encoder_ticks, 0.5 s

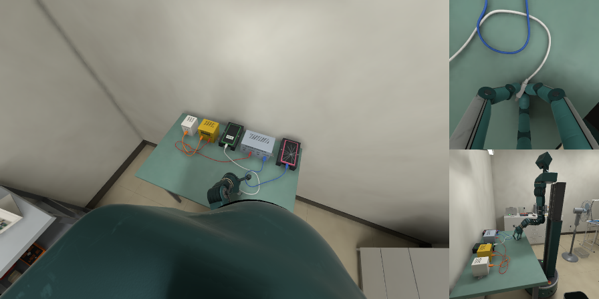R joints -45 -18 122 -35 -65 -151, 334 113 19, 22 -17 -96, -95 -26 -17, 9, tips 0 -16 153, 9 5 152, -11 6 151. Torso joints 721. Base. Head 30 57. Camera 91 35 783, 47 27 -84, 50 -87 0
1539,1844,3431,1647,1305,333,9,0,-16,153,9,5,152,-11,6,151,721,0,0,2048,2388,2697

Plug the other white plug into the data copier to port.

1533,1853,3433,1638,1285,344,0,0,-8,150,5,-1,148,-7,2,149,721,0,0,2048,2388,2697
